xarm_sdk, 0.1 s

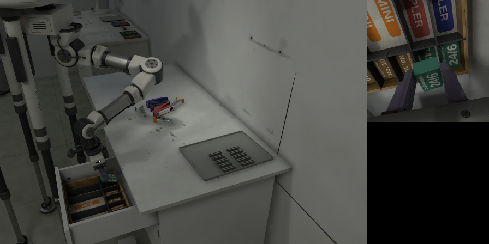R 430 -314 90, 15 8 -99, -47 88 0, 36. Base. Camera 843 -1331 942, -8 86 -50, 100 9 0
arm.set_servo_cartesian([430.4, -313.9, 89.7, -179.8, 9.6, -151.7])
arm.set_gripper_position(277)
base.move(0.0, 0.0, 0.0)

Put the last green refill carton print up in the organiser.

arm.set_servo_cartesian([429.1, -314.6, 67.5, -181.2, 9.1, -151.5])
arm.set_gripper_position(250)
base.move(-0.1, -0.1, 0.0)
